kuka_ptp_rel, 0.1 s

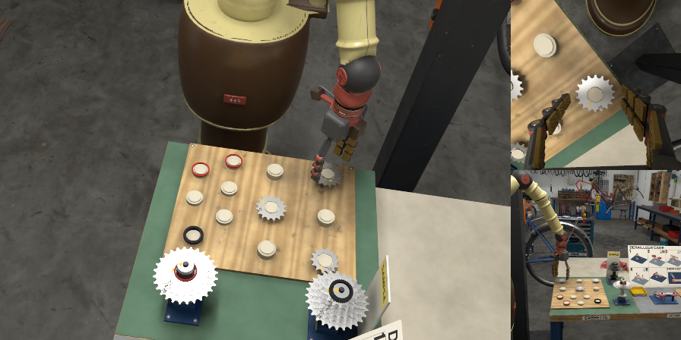R joints -30 14 35 101 0 30 -22, 466 247 53, 0 0 -100, -79 62 0, 90. Torso joints 266. Base. Camera 1315 48 1023, -64 2 -77, -8 99 10

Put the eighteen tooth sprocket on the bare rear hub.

PTP_REL {A1 0.04, A2 0.53, A3 0.22, A4 -0.30, A5 -0.01, A6 -0.44, A7 -0.03}
